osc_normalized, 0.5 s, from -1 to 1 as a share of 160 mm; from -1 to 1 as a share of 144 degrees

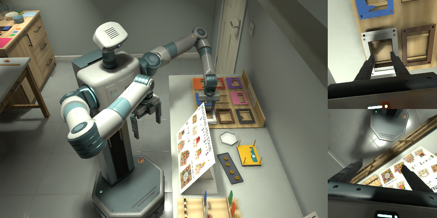R 359 -45 337, 0 0 -100, 0 100 0, 128. L 325 489 55, 0 0 -100, 71 71 0, 52. Base. Camera 1036 -586 1227, -54 52 -67, 71 71 -3

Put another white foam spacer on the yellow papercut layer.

[0.000, 0.000, 0.000, 0.000, 0.000, 0.000, -1.00, 0.001, 0.004, 0.092, 0.000, 0.000, 0.000, 0.16, 0.000, 0.000, 0.000]
